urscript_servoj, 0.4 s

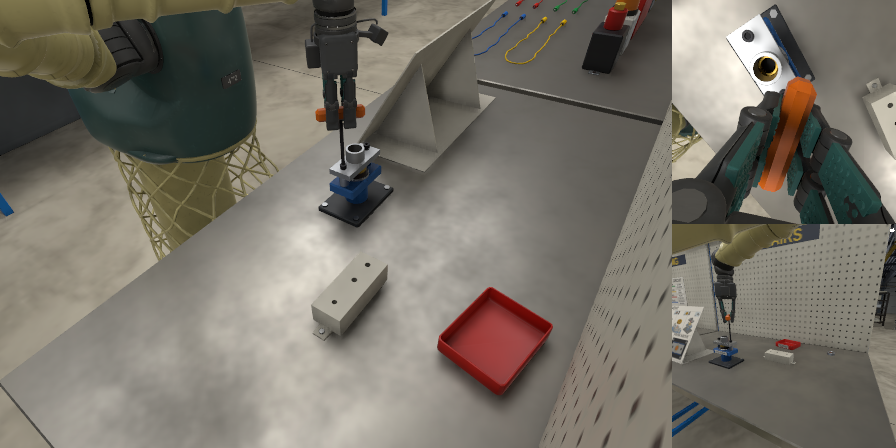R joints 124 43 71 119 -65 -84 -151, 604 -116 1082, -1 0 -100, 66 -75 0, 17. Torso joints 585. Base. Camera 1015 -677 1458, -46 58 -67, 82 57 -6
servoj([2.1722, 0.7562, 1.2439, 2.0715, -1.1416, -1.4669, -2.6436])
rq_move(217)
set_torso([0.585])
set_base([0.000, 0.000, 0.0000])

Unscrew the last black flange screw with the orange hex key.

servoj([2.2509, 0.7388, 1.1639, 2.0711, -1.1041, -1.4164, -2.0156])
rq_move(255)
